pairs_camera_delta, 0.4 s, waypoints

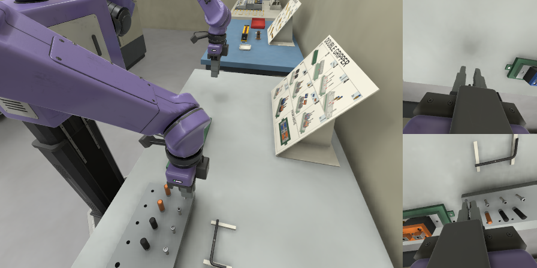R -31 133 445, 0 74 68, -23 66 -72, 8. L 59 -262 796, 0 73 68, -27 65 -71, 21. Base. Camera 471, 0 -73 -68

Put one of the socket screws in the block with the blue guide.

R: position x=+1 y=-66 z=-47 grip=-8 | L: position x=+0 y=+0 z=+0 | base forward=+0 left=+0 turn_left=+0.0
